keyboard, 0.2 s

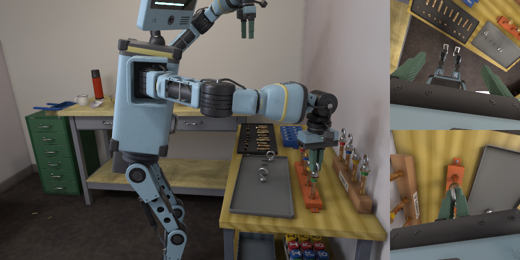R 359 423 838, -1 100 -1, -99 -1 -16, 7. L 239 22 1392, 1 100 0, 10 0 -99, 110. Base. Camera 558, -2 31 95, 100 6 0

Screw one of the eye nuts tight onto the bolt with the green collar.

R> a1 s1 e24 x7
